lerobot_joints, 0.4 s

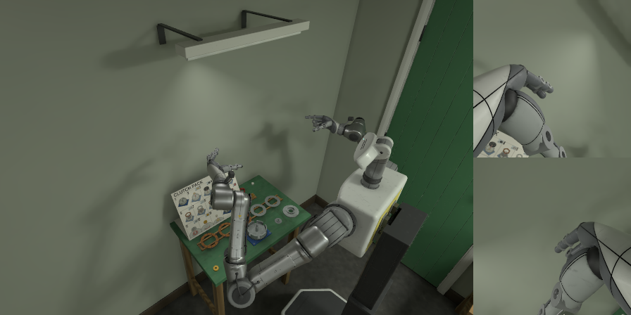R joints 13 45 37 138 -119 66 -79, 499 -293 597, 61 80 0, 80 -61 0, 73, tips 9 -10 133, 17 112 134, 6 47 80, -11 43 72. L joints 23 55 26 134 82 -59 87, 538 296 659, 23 -96 -14, -97 -21 -16, 104, tips 9 10 133, 26 -112 135, 7 -113 135, -11 -43 71. Torso joints 902. Camera -149 935 1377, 56 -56 -61, -71 -70 -1
{"right_j1.pos": 12.5, "right_j2.pos": 45.4, "right_j3.pos": 36.6, "right_j4.pos": 138.4, "right_j5.pos": -118.8, "right_j6.pos": 66.3, "right_j7.pos": -78.9, "right_grip.pos": 71, "right_thumb_x.pos": 8.7, "right_thumb_y.pos": -10.1, "right_thumb_z.pos": 133.0, "right_index_x.pos": 16.6, "right_index_y.pos": 112.3, "right_index_z.pos": 133.9, "right_middle_x.pos": 6.5, "right_middle_y.pos": 46.8, "right_middle_z.pos": 80.1, "right_ring_x.pos": -10.6, "right_ring_y.pos": 43.5, "right_ring_z.pos": 71.5, "left_j1.pos": 22.5, "left_j2.pos": 55.0, "left_j3.pos": 25.8, "left_j4.pos": 134.2, "left_j5.pos": 82.3, "left_j6.pos": -59.2, "left_j7.pos": 87.2, "left_grip.pos": 100, "left_thumb_x.pos": 8.8, "left_thumb_y.pos": 10.1, "left_thumb_z.pos": 133.0, "left_index_x.pos": 25.8, "left_index_y.pos": -112.4, "left_index_z.pos": 134.9, "left_middle_x.pos": 6.5, "left_middle_y.pos": -112.5, "left_middle_z.pos": 135.3, "left_ring_x.pos": -11.2, "left_ring_y.pos": -42.9, "left_ring_z.pos": 71.3, "t1.pos": 902.5}

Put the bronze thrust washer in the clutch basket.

{"right_j1.pos": 13.7, "right_j2.pos": 43.0, "right_j3.pos": 29.9, "right_j4.pos": 135.9, "right_j5.pos": -106.6, "right_j6.pos": 55.8, "right_j7.pos": -68.8, "right_grip.pos": 71, "right_thumb_x.pos": 8.8, "right_thumb_y.pos": -9.9, "right_thumb_z.pos": 133.1, "right_index_x.pos": 16.6, "right_index_y.pos": 112.3, "right_index_z.pos": 133.8, "right_middle_x.pos": 6.5, "right_middle_y.pos": 46.6, "right_middle_z.pos": 80.1, "right_ring_x.pos": -11.2, "right_ring_y.pos": 43.1, "right_ring_z.pos": 71.2, "left_j1.pos": 22.5, "left_j2.pos": 55.0, "left_j3.pos": 25.9, "left_j4.pos": 134.1, "left_j5.pos": 82.4, "left_j6.pos": -59.2, "left_j7.pos": 87.0, "left_grip.pos": 100, "left_thumb_x.pos": 8.8, "left_thumb_y.pos": 9.9, "left_thumb_z.pos": 133.1, "left_index_x.pos": 25.9, "left_index_y.pos": -112.5, "left_index_z.pos": 134.8, "left_middle_x.pos": 6.5, "left_middle_y.pos": -112.5, "left_middle_z.pos": 135.3, "left_ring_x.pos": -10.8, "left_ring_y.pos": -42.8, "left_ring_z.pos": 71.9, "t1.pos": 902.8}
